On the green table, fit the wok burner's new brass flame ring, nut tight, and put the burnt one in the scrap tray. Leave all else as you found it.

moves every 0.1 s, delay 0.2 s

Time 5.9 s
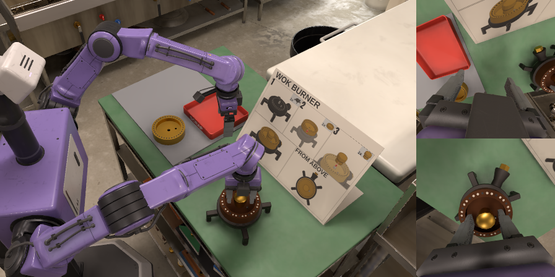C550 R523742397500600500600500497054e460667346 L513727458500600500514500401094e431655468

R500501500500446500490
R500501500500432500490
R500501500500427500490e511516483
R500501500500426500500
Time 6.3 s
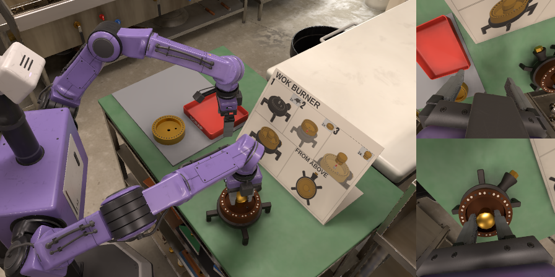C550 R523742397500600500595500531039e461669343 L513727458500600500514500401094e431655468

R500501500501426500500e512520483
R500501500500426501500
R500501500500425501500e510521487
R500501500500426500500
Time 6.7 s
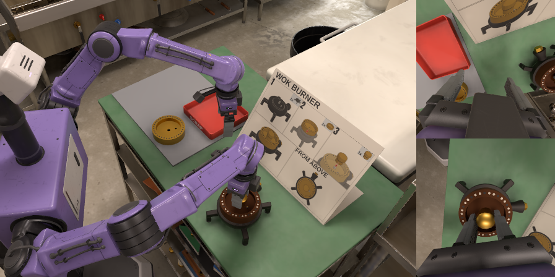C550 R523742397501600500546500589039e465674338 L513727458500600500514500401094e431655468

R500501500500426500500e509521490
R500501500500426500500
R500501500500426500500e508521492
R500501500500425500500
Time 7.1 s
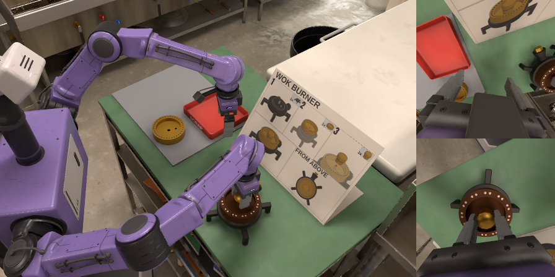C550 R523742397500600500449500586039e468681334 L513727458500600500514500401094e431655468

R500501500500426500500e507521495
R500501500500426500500
R500501500500426500500e506522497
R500501500500425500500
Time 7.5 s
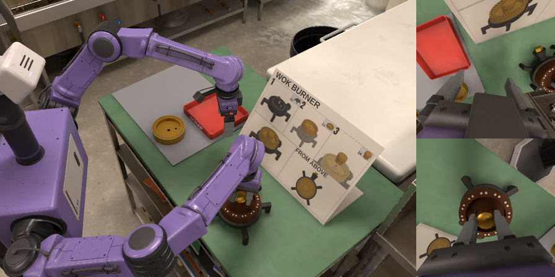C550 R523742397500600500401500513039e471687332 L513727458500600500514500401094e431655468

R500501500500425500500e505522498
R500501500500426500500
R500501500500426500500e503522498
R500501499500426500500
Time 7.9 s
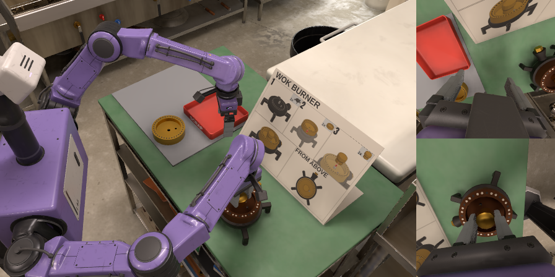C550 R523742397500600499428500431039e472694331 L513727458500600500514500401094e431655468

R500501499500426500500e504522502
R500501499500426500500
R500501499500426500500e502522502
R500501499500426500500
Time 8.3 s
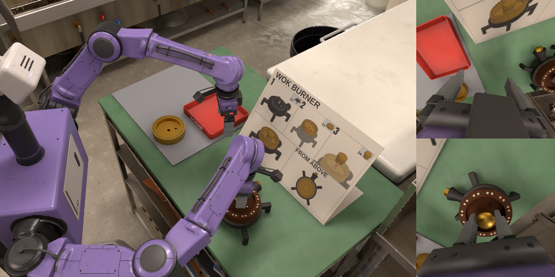C550 R523742397500600500509499400039e474701331 L513727459500600500514500401094e431656468

R500501499500426500500e502522505
R500501499500425500500
R500501499500429500500e500524508
R500501499500451500500
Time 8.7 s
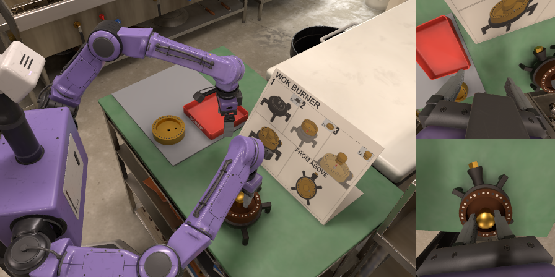C550 R523742397500600500577500436039e474708332 L513727459500600500514500401094e432655468

R500501499500475500500
hold
hold
hold
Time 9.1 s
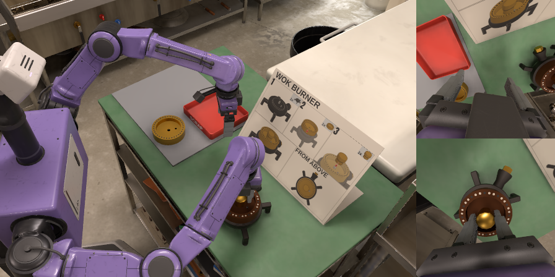C550 R523742397500600500600500505039e474714334 L513727459500600500514500401094e431656468

R500501499500505500511
R500501499500514500500
R500501499500535500500
R500500500500554500500e501485494
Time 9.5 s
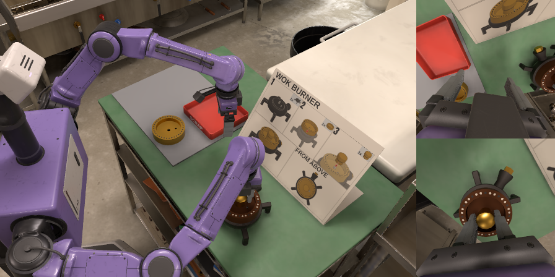C550 R523742397500600500600500507044e474714334 L513727459500600500514500401094e431656468

R500499500500568500500
R500499500500572500500e499481495
R500499500500573500500
R500500500500573500500e499481498
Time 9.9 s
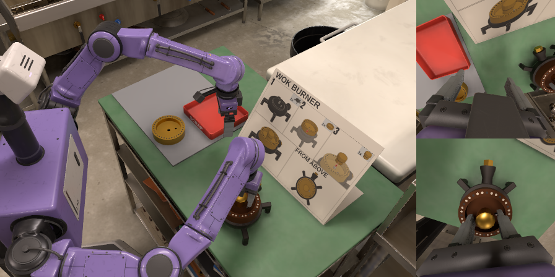C550 R523742397500600500589500454050e474709332 L513727458500600500514500401094e432655468

R500499500500574500500
R500500500500574500500e498480499
R500500499500574500500
R500500500500573500500e497483500
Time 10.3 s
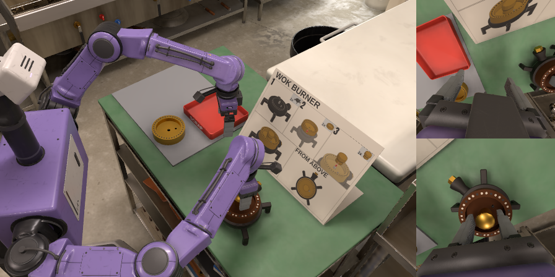C550 R524742397500600499530499405050e474702331 L513727458500600500514500401094e431656468

R500499500500573500500
R499499500500573500500e496483501
R500499500500574500500
R499500500500574500500e495482502
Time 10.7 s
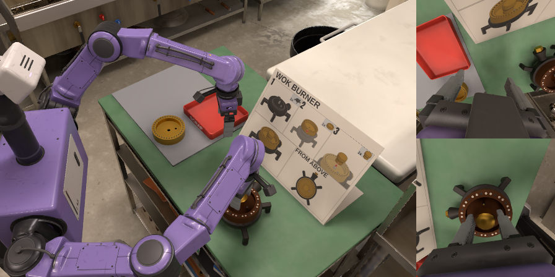C550 R523742397500600499435499424050e473695331 L513727458500600500514500401094e431655468

R500499500500574500500
R500499500500573500500e494482503
R500499500500573500500
R500500500501573500500
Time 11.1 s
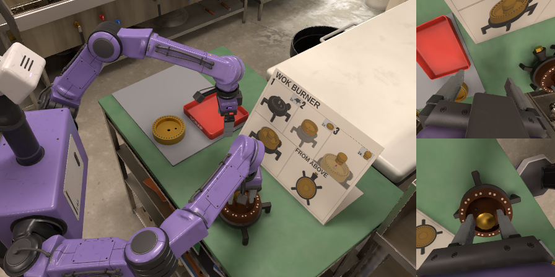C550 R523742397500600499400500504050e471688332 L513727458500600500514500401094e431656468

R500500500501574500500e493481506
R500500500500574500500
R499500500500573501500e493484509
R500500500500573500500
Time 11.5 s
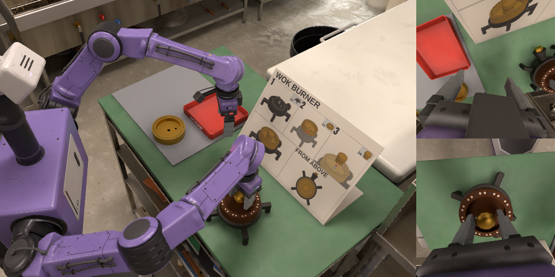C550 R524742397500600500432500574050e468681333 L513727458500600500514500401094e431655468

R500500500500573500500e491483510
R500499500500574500500
R499499500500574500500e490484513
R500499500500573500500
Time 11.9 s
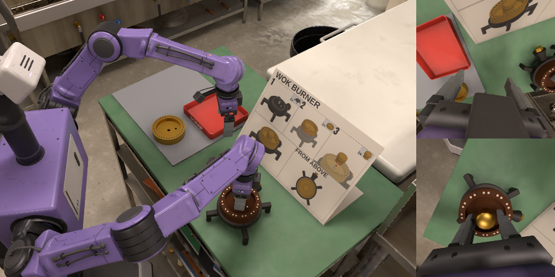C550 R524742397500600500515500599050e465675337 L513727458500600500514500401094e431655468

R500500500500573500500
R500500500500569500500e489487516
R500500500500549500500
hold
